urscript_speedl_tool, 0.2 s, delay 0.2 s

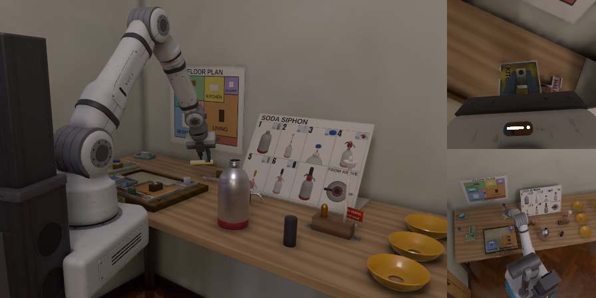R -66 336 1395, 16 83 54, 99 -10 -13, 19. Base. Camera 422, 0 21 98, 100 -2 0

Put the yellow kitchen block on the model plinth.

speedl(in_tool([-0.063, -0.037, -0.059, 0.46, 0.06, -0.51]), a=5)
rq_move(255)
set_base([0.000, 0.000, 0.00])
